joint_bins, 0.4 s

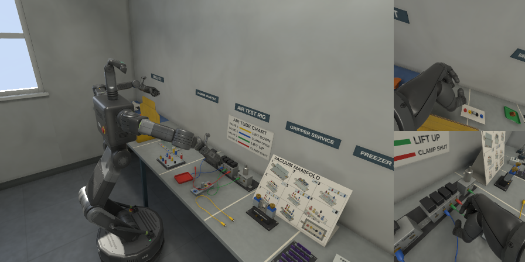R joints 85 65 -116 102 31 -56 144, 510 -396 103, 40 26 -88, 42 -91 -8, 8, tips 17 31 107, 18 64 108, 6 43 73, -10 40 66, -21 39 59. L joints 94 88 -89 96 102 -36 50, 515 445 370, 39 -66 -64, -86 -50 -1, 7, tips 18 -31 107, 18 -63 108, 6 -43 74, -10 -41 66, -21 -39 60. Torso joints 371. Base. Camera -371 -1340 924, 55 73 -41, 81 -59 3

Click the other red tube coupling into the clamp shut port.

130 141 116 166 92 141 115 21 128 128 128 128 128 128 128 128 128 128 128 128 128 128 128 129 128 129 128 128 126 129 21 128 128 128 128 128 128 128 128 128 128 128 128 128 128 128 125 128 128 128
